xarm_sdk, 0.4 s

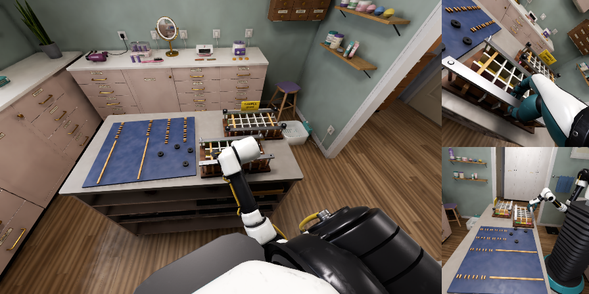R 423 -290 103, 1 -6 -100, 93 -37 3, 17, tips 15 31 124, 24 63 126, 7 64 125, -10 43 56, -22 42 51. Base. Head -26 48. Camera 63 -38 674, 60 -29 -75, -44 -90 0
arm.set_servo_cartesian([423.1, -290.3, 103.4, 178.3, 3.3, 68.3])
arm.set_gripper_position(155)
arm.move_thumb(14.8, 30.7, 124.5)
arm.move_index(23.7, 62.7, 125.8)
arm.move_middle(6.8, 63.6, 125.0)
arm.move_ring(-10.0, 43.1, 55.9)
arm.move_little(-22.1, 42.2, 50.7)
base.move(0.0, 0.0, 0.0)
head.move(-25.9, 48.0)

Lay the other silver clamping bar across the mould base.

arm.set_servo_cartesian([424.1, -290.7, 101.8, 178.4, 2.7, 68.8])
arm.set_gripper_position(20)
arm.move_thumb(16.8, 43.7, 120.6)
arm.move_index(22.6, 55.4, 123.6)
arm.move_middle(6.2, 59.2, 123.4)
arm.move_ring(-10.2, 43.3, 55.8)
arm.move_little(-21.6, 41.8, 50.9)
